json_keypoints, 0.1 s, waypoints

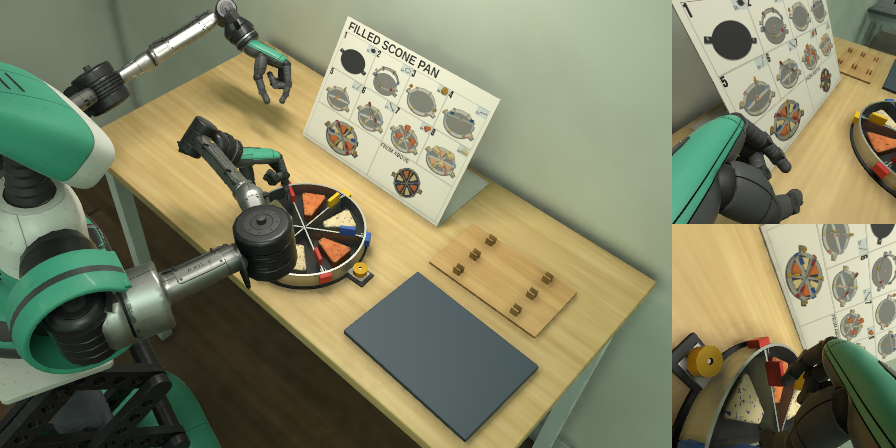R 494 50 935, 17 -51 -84, 94 33 -1, 30, tips 15 15 125, 15 78 126, 7 43 74, -10 41 65, -21 39 59. L 616 283 983, -31 -60 -74, -90 44 2, 9, tips 15 -30 124, 16 -64 125, 6 -43 74, -10 -40 66, -21 -39 60. Base. Camera 64 -899 2002, 35 57 -75, 86 -51 1
{"right": {"points": [473.7, 111.9, 1035.8, 470.4, 42.1, 935.0, 517.7, 58.8, 934.4], "thumb": [14.9, 15.3, 124.6], "index": [15.3, 77.7, 125.5], "middle": [6.7, 43.2, 73.5], "ring": [-9.7, 40.8, 64.8], "little": [-21.0, 39.0, 58.8]}, "left": {"points": [652.8, 355.3, 1070.9, 602.6, 289.2, 983.1, 628.7, 276.6, 982.4], "thumb": [15.1, -29.6, 124.0], "index": [15.5, -64.0, 125.1], "middle": [6.5, -43.2, 74.0], "ring": [-9.8, -40.3, 66.2], "little": [-21.0, -38.7, 59.8]}, "base": [0.0, 0.0, 0.000]}

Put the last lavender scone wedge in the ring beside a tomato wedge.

{"right": {"points": [473.6, 112.4, 1042.3, 470.2, 42.3, 941.8, 517.6, 58.8, 941.2], "thumb": [15.0, 15.5, 124.6], "index": [15.4, 77.3, 125.5], "middle": [6.7, 43.4, 72.8], "ring": [-9.7, 40.9, 65.0], "little": [-21.2, 39.0, 59.4]}, "left": {"points": [652.8, 355.1, 1071.0, 602.2, 289.1, 983.2, 628.4, 276.4, 982.5], "thumb": [15.6, -29.1, 124.0], "index": [16.0, -64.0, 125.5], "middle": [6.4, -43.5, 73.8], "ring": [-9.9, -40.3, 66.2], "little": [-20.7, -38.6, 59.9]}, "base": [0.2, -0.1, 0.000]}
